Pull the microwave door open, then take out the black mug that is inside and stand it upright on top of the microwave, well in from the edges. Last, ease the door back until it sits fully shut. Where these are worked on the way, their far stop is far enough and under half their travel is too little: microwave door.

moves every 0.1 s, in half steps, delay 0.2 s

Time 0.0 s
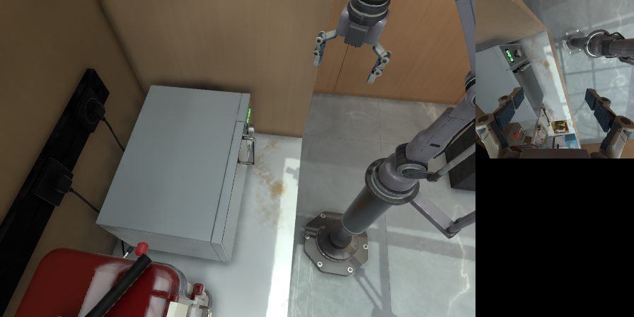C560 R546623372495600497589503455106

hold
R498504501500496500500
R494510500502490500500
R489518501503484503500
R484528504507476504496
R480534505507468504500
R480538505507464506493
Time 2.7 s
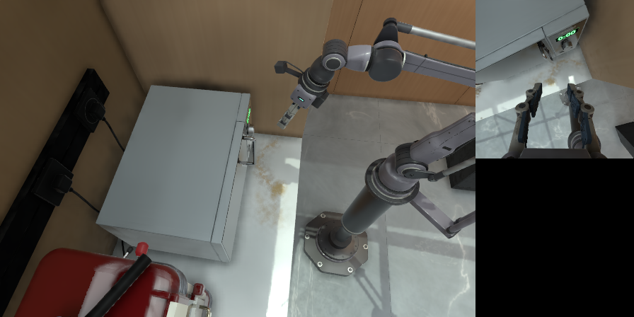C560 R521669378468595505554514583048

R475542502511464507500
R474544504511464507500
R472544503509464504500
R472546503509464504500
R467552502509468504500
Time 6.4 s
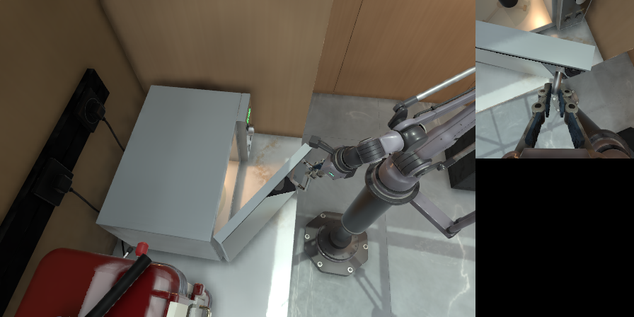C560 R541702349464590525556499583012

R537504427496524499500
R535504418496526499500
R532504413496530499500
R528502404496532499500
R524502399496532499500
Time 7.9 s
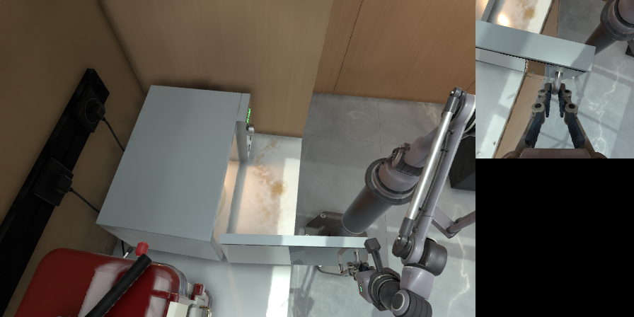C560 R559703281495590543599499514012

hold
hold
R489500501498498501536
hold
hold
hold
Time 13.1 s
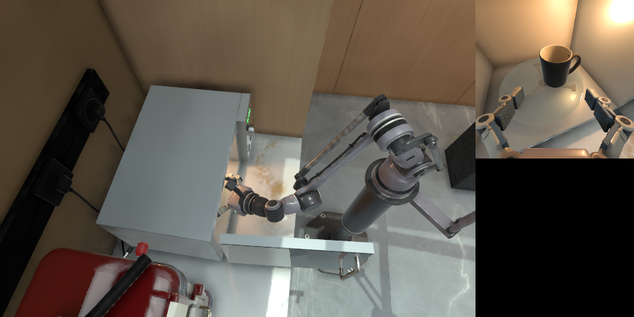C560 R464724346423545545551500586106

R471504517
R485504511
hold
hold
hold
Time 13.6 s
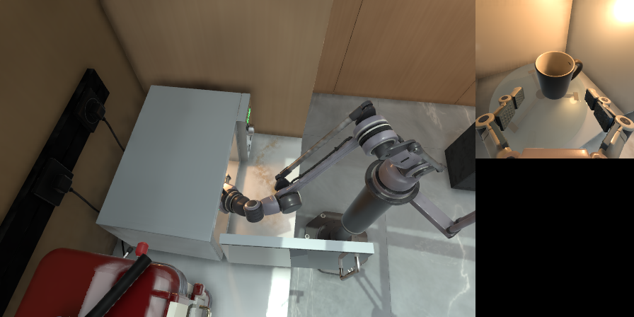C560 R454725351430548553560500580106

R487506509500502500497
R475512518
R466514527
R465514526
R467512523
R472512520500498500492
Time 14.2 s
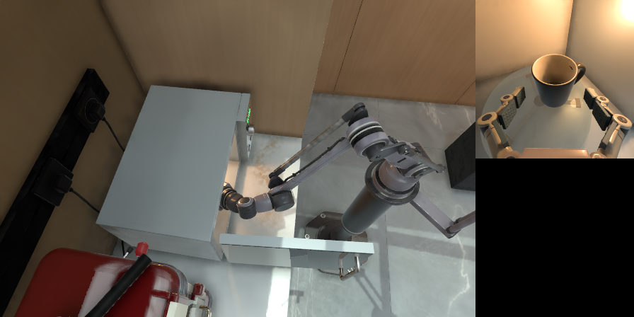C560 R448727355430548554561500579103

R477510519
R480508515
R488504507
hold
hold
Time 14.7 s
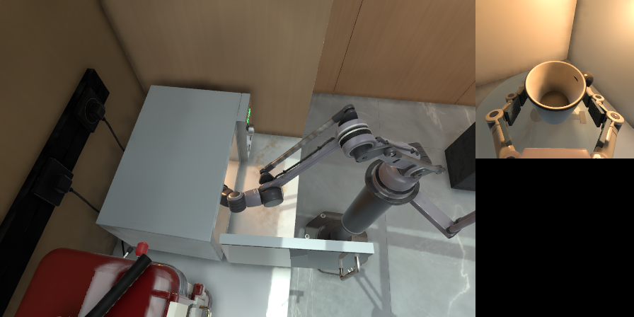C560 R442730360430548553560500580095

R502500500500500502460
R500500500500500500460
R500500500500500500460
R500500500500502500460
R500500500500502500490
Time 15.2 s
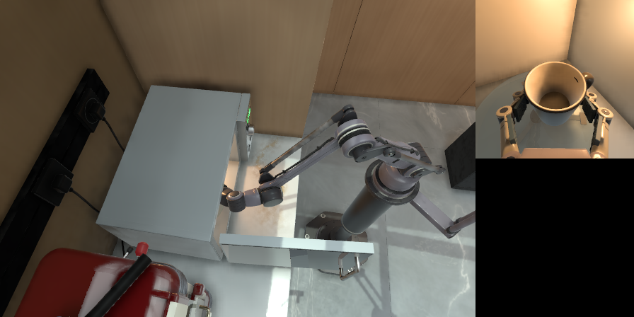C560 R441730360430548553560500580077

R500500500500500500490
R500500500500500500490
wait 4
R505490497
R512480493
R523480481
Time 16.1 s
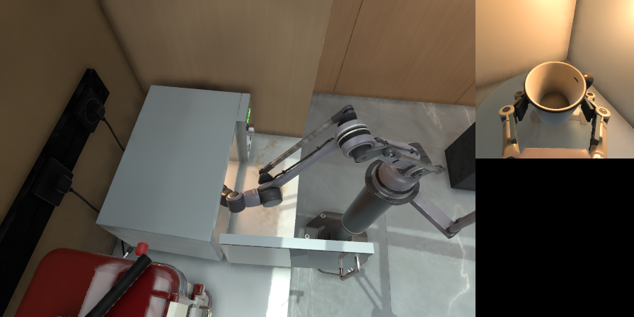C560 R442730360430548554561500579077

R535486474
R550490467
R560490468500498500500
R574488469500496500500
R586484476500496500500
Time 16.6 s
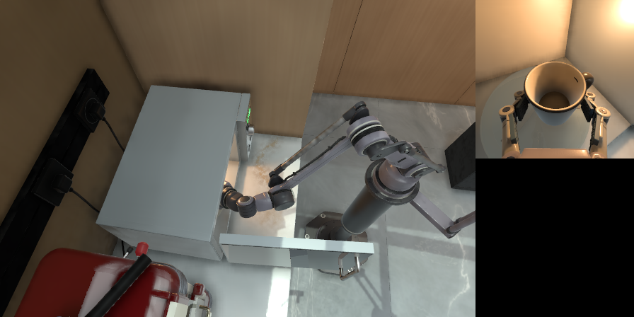C560 R451726354430548553561500580077

R593474482502494500500
R592464486502494500500
R591454492500494500500
R586444495500494500500
R579434499500494500500
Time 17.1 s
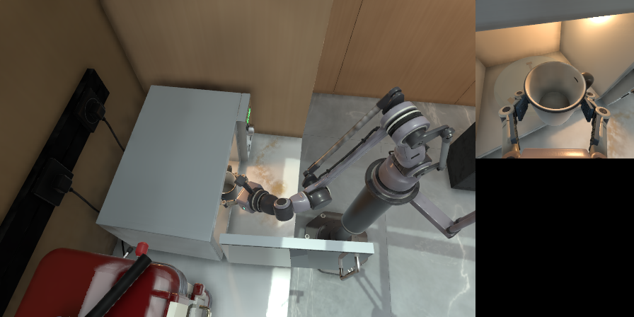C560 R474719348427547550556500583077

R569426503500496500500
R554416505500496500500
R539406510502494500500
R521400514501494502500
R506400516501494502500
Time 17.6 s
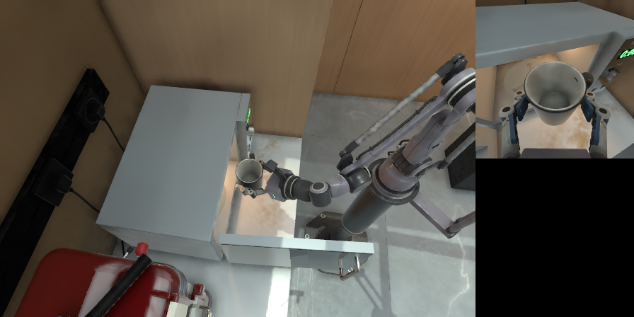C560 R493699348425548546552500585077

R489400520501494502500
R475404525
R452420527502496500500
R431436530502494500500
R416454532500494502500
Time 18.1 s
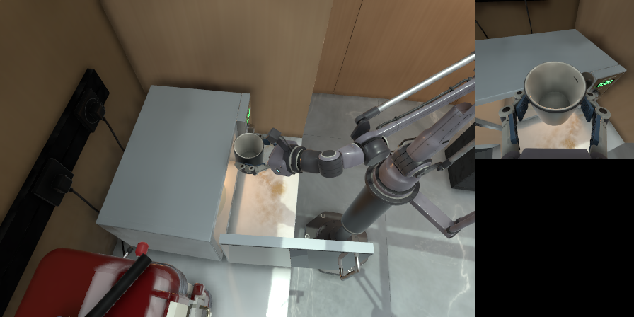C560 R491673354423548542548500588077

R409472533500496502500
R405486534501496502500
R403492533502496500500
R403498531500494500500
R406504530
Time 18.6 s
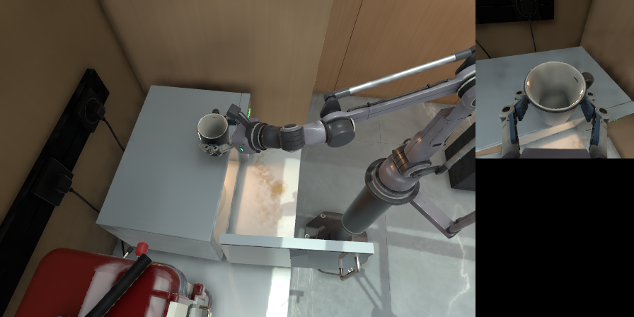C560 R467664363421547538544500590077

R417510526500496502500
R433516520
R460524513500498500500
R483530504
R496520499
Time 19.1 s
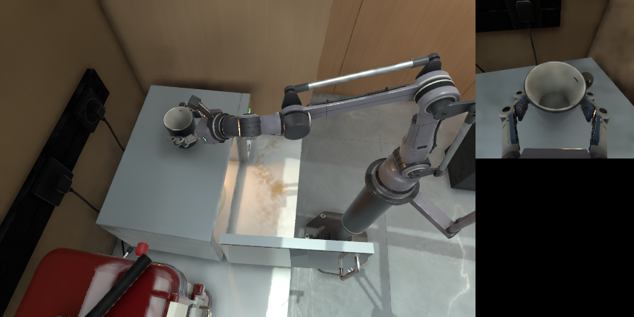C560 R446666370420547536541500591077

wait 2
R500500500
hold
R500506500
R500514500
R500516500
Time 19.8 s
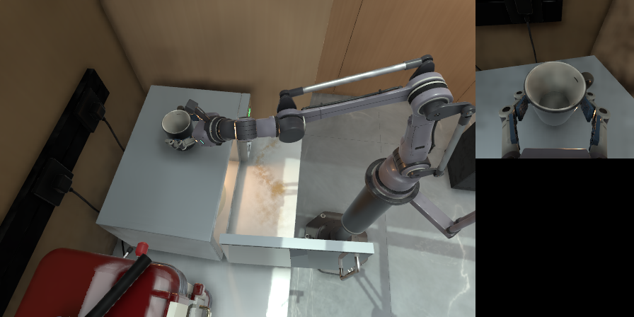C560 R445670370420548535540500592077

R500512500
R500508500
R500506500
hold
hold
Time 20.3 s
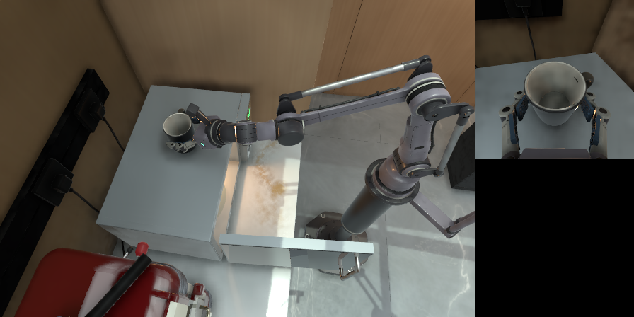C560 R444673370419548535540500592077

R500502500500500500525
hold
hold
hold
hold
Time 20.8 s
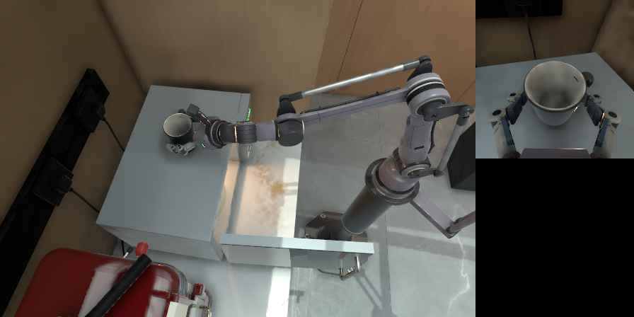C560 R444674370419547535540500592100

hold
R509498496
R523492491
R542486482
R561480472
R576476461
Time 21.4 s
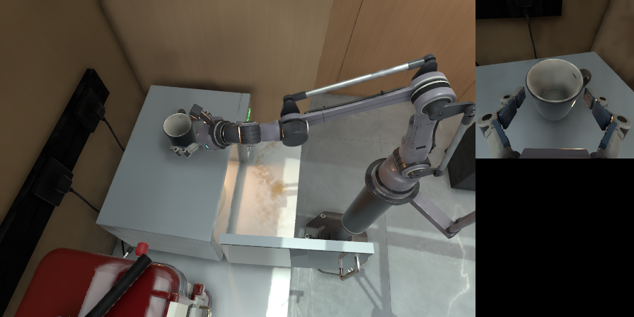C560 R448673369419547535540500592102

R584478453497504497500
R585484443493508494495
R581492434490512491500
R576496426488516491487
R573498424486518490500
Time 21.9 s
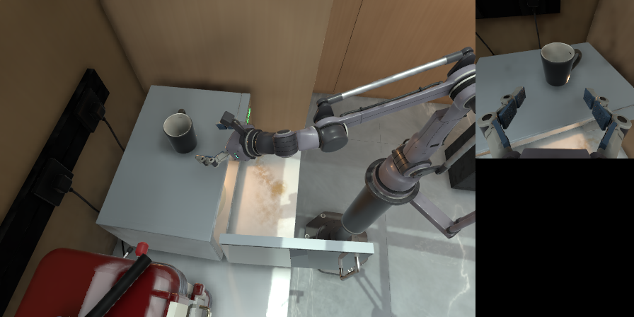C560 R469667356422551537544502590100

R571500423484520490491
R571502421484522490500
R570504419484520490492
R571504417485520488500
R570506419485522488492
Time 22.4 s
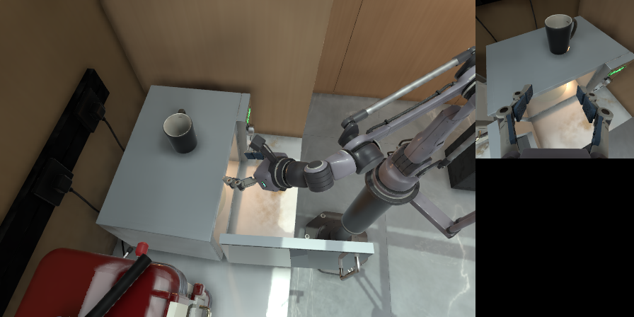C560 R487667338433561541558508581081

R569508416485522488500
R569508416485522488492
R569508416483522487500
R569508416483522487492
R569512416485524488500
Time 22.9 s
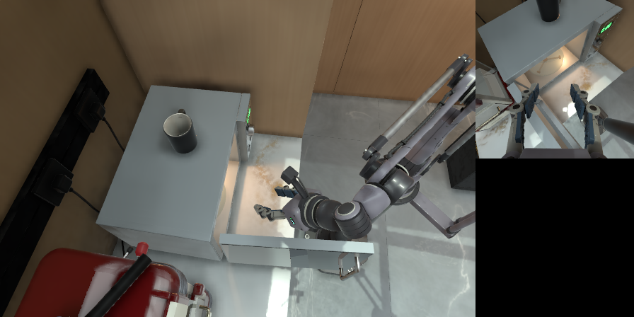C560 R506668315447573544573512567059

R571514417485524488496
R572516417485522488500
R574520420483522487500
R575526422482524489500
R576534428485524488500
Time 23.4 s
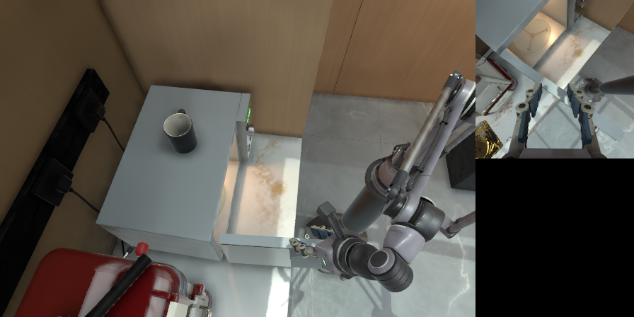C560 R527672291466585541587513547048

R576542435489524487500
R576552445493524488500
R577562456497526487500
R568568474501524486500
R555570495505520489500
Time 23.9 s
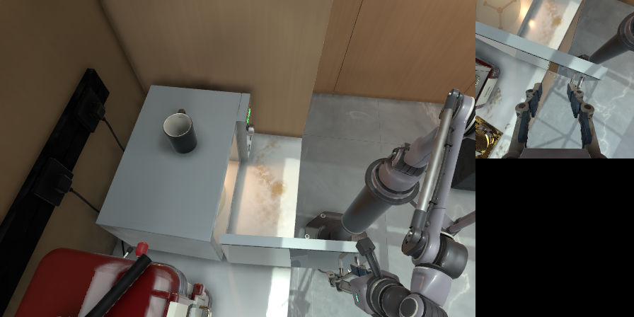C560 R548683275483591538597507525048

R536564513504512493500
R514552526503506497500
R498538531500502498500
R495530528
R498520518
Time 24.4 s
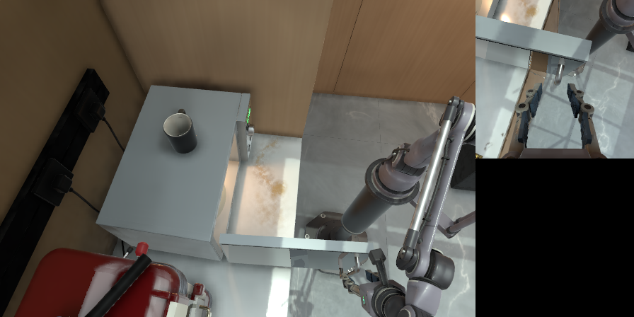C560 R558699276494590542599500513048

hold
hold
hold
R502500500500500500475
R506500501500500500460
R506500501500500500460
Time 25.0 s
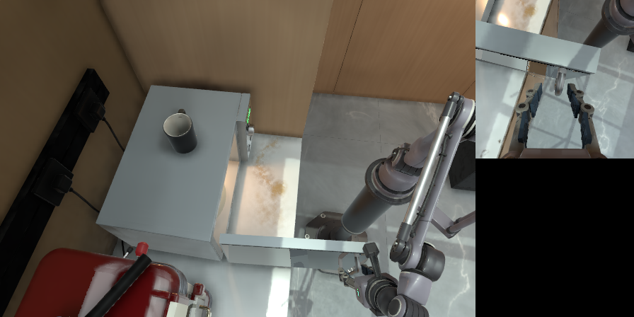C560 R558703280495591542599500513048

R502500499500500500472
hold
R497500503
R501500519500494500500
R503500538500486500500
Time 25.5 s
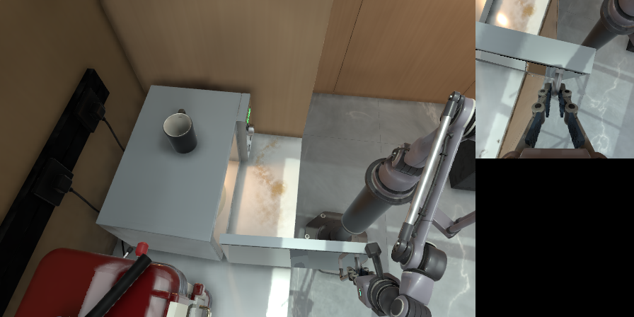C560 R559703280495591542599500512012

R505500563500478500500
R503500585500472500500
R499500601500468500500
R492502605502466500500
R486502606502464500500
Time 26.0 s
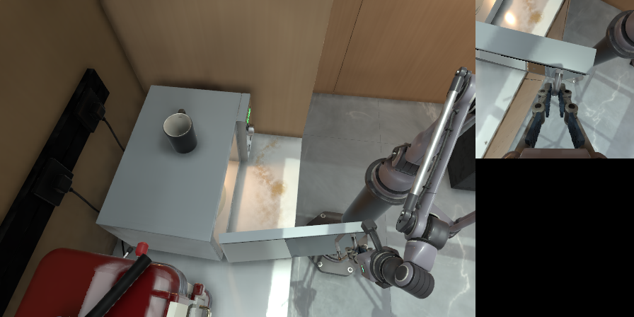C560 R560703295487591540595500531012

R480502604502464500500
R472502604502466500500
R466502601502466500500
R462502594502466500500
R460502587502468500500
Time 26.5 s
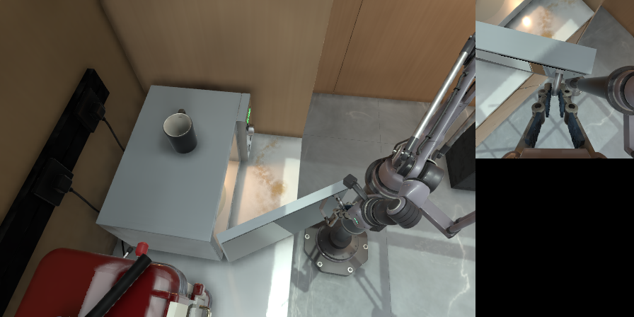C560 R556702323475591533580500560012

R458502578501472502500
R457502572501474502500
R455502565502474500500
R454502561502474500500
R453502556502476500500
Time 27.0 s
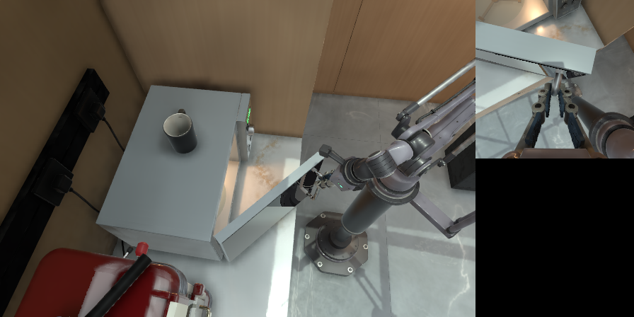C560 R545702344467591525560501580012

R452502552502478500500
R448502551502476500500
R444502550501476502500
R440502549501476502500
R434502547502474500500
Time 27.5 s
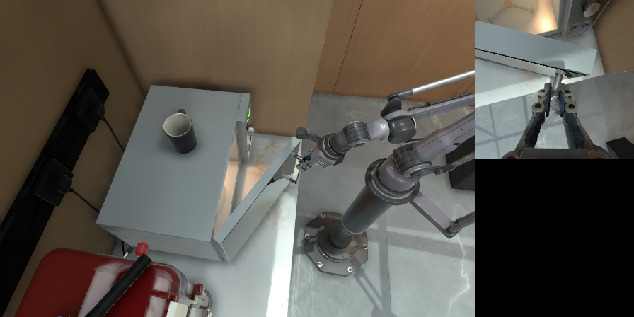C560 R532702359462591516540501592012

R426502547502472500500
R420502546502470500500
R415502542502470500500
R416502537502470500500
R429502527502476500500
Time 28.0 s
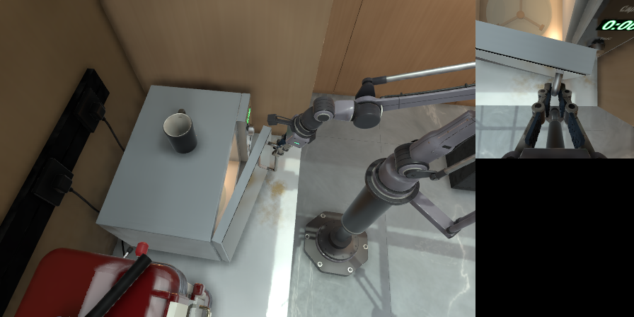C560 R513702372459591506515501599012

R446502517502482500500
R462502511501488502500
R473502508501490502500
R487502503
hold
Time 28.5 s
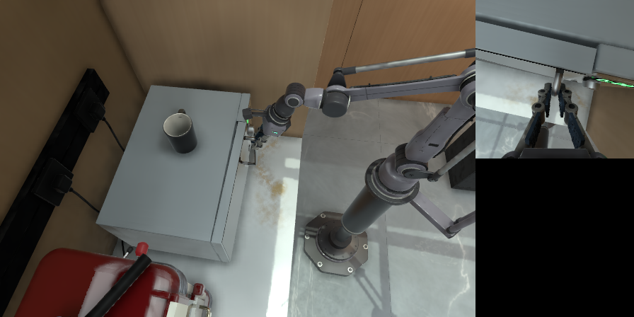C560 R498703378458591498496501600012

hold
R496502499502500500536
hold
hold
hold
hold
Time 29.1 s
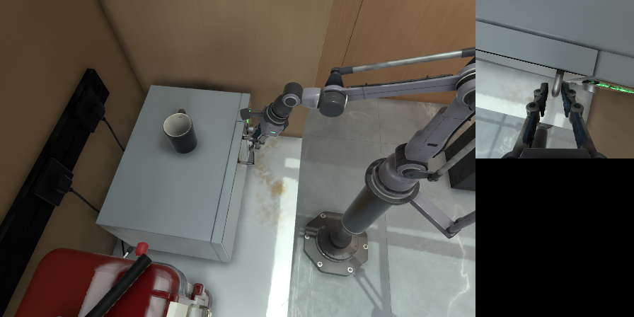C560 R497703379458591498495500600036

hold
R506494501
R514484501
R527470501500500500506
R541456502
R551446503500500500531
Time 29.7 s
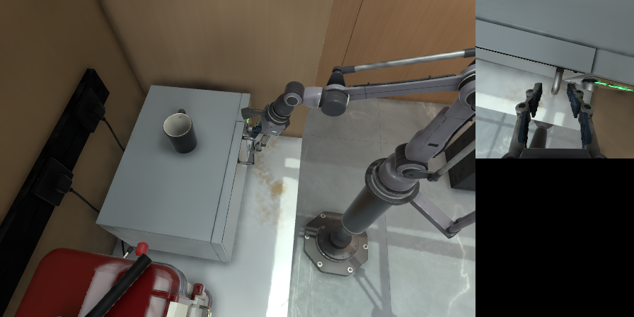C560 R498702379458591498495500600048

R555440504
R555440504500500500537
R553444503
R543454501500500500516
R531466502
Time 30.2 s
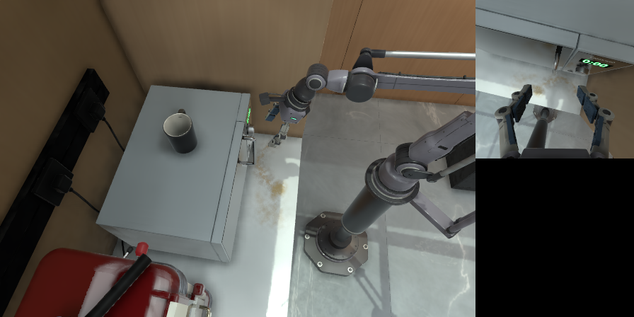C560 R510688379457590498495500600083

R518480501
hold
hold
hold
hold
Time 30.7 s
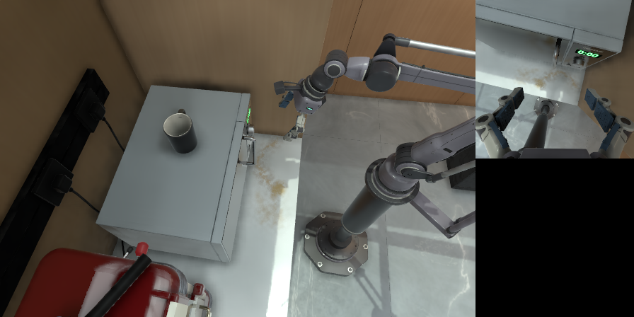C560 R519679380457590498495500600106

hold
hold
hold
hold
hold
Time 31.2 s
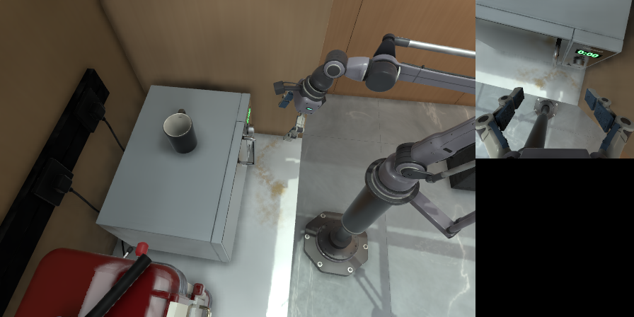C560 R519679380457590498495500600106

hold
hold
hold
hold
hold
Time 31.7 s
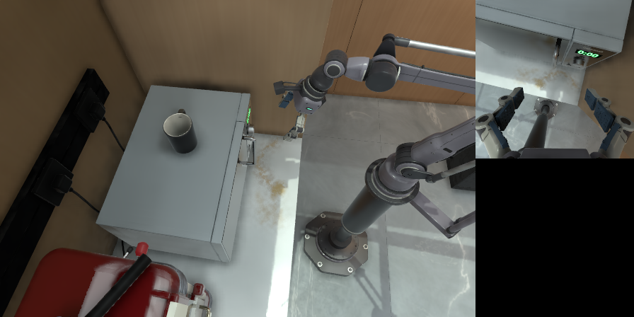C560 R519679380457590498495500600106

done
